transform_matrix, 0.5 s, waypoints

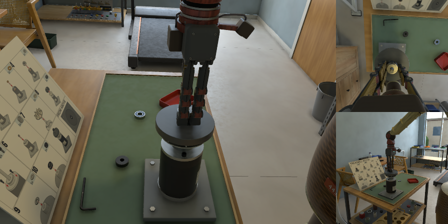R 596 -95 246, 0 -1 -100, -16 -99 1, 34. Base. Camera 790 340 568, -27 -77 -57, -95 29 6
matrix: 0.987 -0.163 0.001 0.596 -0.163 -0.987 -0.005 -0.095 0.002 0.005 -1.000 0.246; gripper: 0.034
base: 0.000 0.000 0.000

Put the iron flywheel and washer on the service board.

matrix: 0.985 -0.171 0.004 0.596 -0.171 -0.985 -0.005 -0.106 0.005 0.004 -1.000 0.318; gripper: 0.000
